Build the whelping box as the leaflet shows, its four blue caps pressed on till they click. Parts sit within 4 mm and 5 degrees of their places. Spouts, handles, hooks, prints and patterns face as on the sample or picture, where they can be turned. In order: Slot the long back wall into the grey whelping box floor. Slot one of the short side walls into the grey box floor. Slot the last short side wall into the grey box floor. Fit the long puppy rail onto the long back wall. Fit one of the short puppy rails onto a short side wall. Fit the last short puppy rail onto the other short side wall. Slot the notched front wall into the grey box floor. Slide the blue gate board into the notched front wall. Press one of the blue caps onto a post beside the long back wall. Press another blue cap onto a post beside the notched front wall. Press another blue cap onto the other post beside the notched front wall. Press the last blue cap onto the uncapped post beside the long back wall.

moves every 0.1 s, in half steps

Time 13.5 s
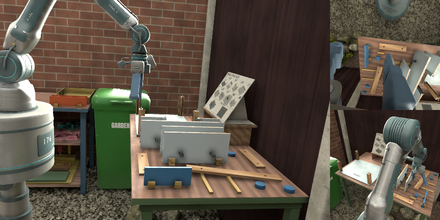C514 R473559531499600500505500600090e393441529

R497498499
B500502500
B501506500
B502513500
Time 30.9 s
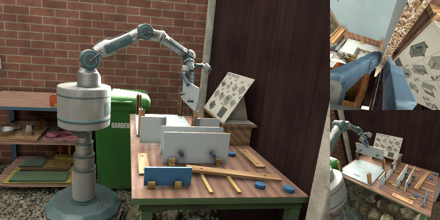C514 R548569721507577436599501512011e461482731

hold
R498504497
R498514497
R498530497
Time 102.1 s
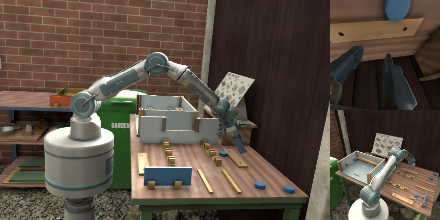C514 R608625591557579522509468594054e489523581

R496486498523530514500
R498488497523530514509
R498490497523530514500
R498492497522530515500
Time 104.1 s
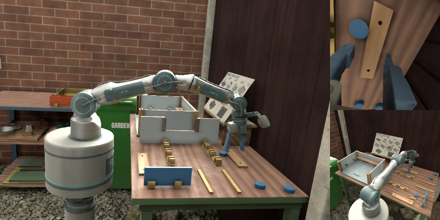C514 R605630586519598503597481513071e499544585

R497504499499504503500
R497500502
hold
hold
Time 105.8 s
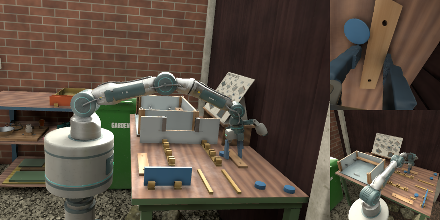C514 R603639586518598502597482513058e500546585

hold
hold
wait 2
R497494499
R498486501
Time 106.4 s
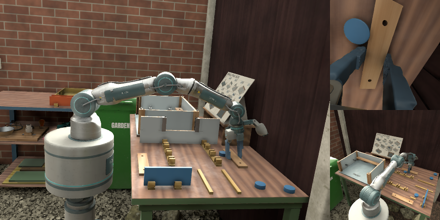C514 R603639586518598502597482513047e500546585

R497468502
R495448503501500497500
R493426507501498497500
R490408514502496496500
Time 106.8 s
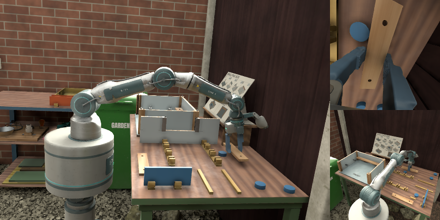C514 R603628587520598503597480514047e498540586

R487396520504496495500
R484390523505494492500
R483388525505492492500
R482390531506492491500
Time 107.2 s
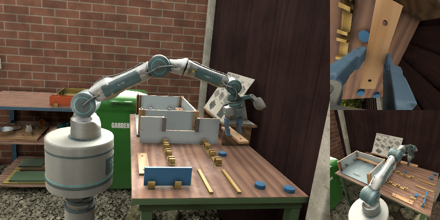C514 R600606592525597507595474517047e491526587

R477406541508490490500
R470422553510486486500
R461442568512482482500
R453458581516480480500
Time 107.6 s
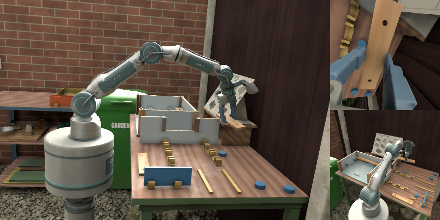C514 R594592604534592517589462525047e480511589

R445472591516476480500
R442478598516474480500
R441480600516474480500
R441480600514474481500
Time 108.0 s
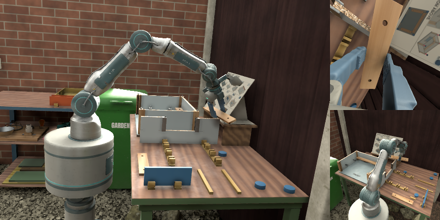C514 R583588624543584533577447535047e467499593

R439480600513474484500
R440480602513474487500
R439480600512476490500
R439482600511476491500
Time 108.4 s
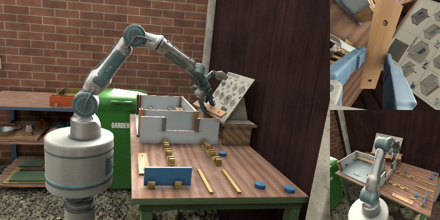C514 R571584645544576547565437542047e458493597

R439482600508474490500
R439484600506474491500
R438486598504476495500
R438490598502476496500
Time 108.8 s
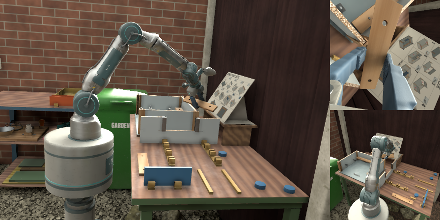C514 R558582666539573557553432550047e453490602

R438492598502476496500
R436496597501476497500
R436498597499476498500
R436500597498474497500
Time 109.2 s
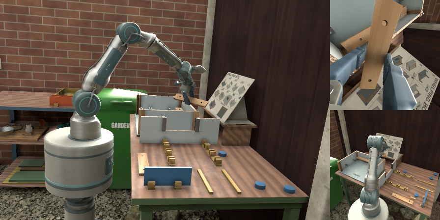C514 R546582687530572562542431559047e450490608

R436504597496476498500
R438504595495476496500
R438506595493476497500
R437508594493476497500
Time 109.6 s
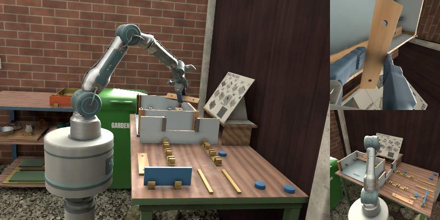C514 R533584707521575563530434569047e449492617

R435508595494476499500
R435506595494476499500
R435508595493476497500
R437506594495476496500
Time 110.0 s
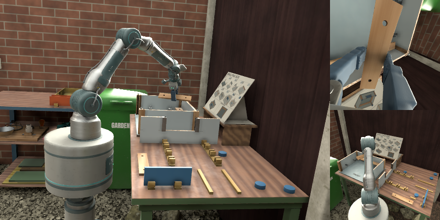C514 R521586727512578562516437576047e448496627

R437508594496476498500
R437506594497476499500
R436506597497476499500
R437508594499476498500
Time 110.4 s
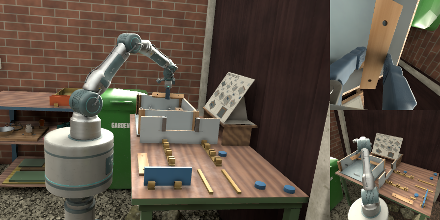C514 R508588747502580560502440580047e448502638

R441512589500478500500
R447518580503480501500
R458528568504484502500
R470542553507488503500
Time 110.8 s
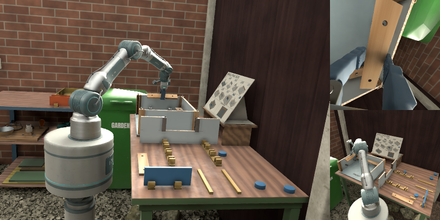C514 R499593762495580560493439579047e449511649

R482554538510494501500
R490560525513498501500
R495558518510500501500
R497550514508500502500
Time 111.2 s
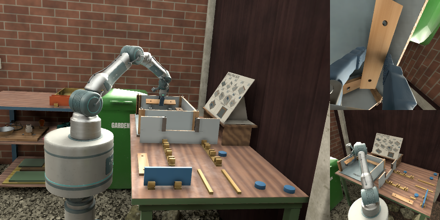C514 R497607769492575566491434574047e451518654

R497536509
R496522505504500499500
R498508501
hold
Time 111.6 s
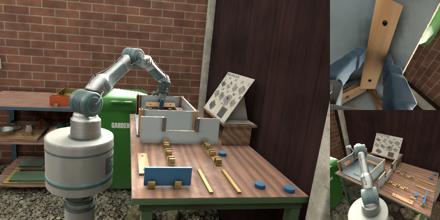C514 R496612771492573568491432573047e452521656

R499496498
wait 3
R498496497
hold
R499494496
hold
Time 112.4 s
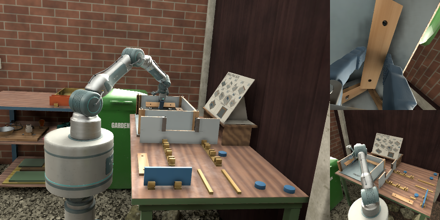C514 R497611770492573568491432573047e452521656

R498496497
hold
R498498501
R499502506
R500506507501500502500
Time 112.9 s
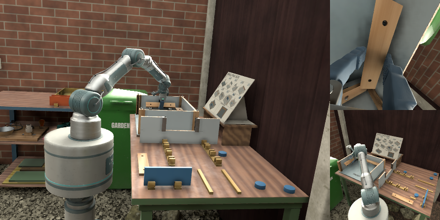C514 R497612771492573568491432573047e452522656

R497510507
R499508506
R498504504
R497502502
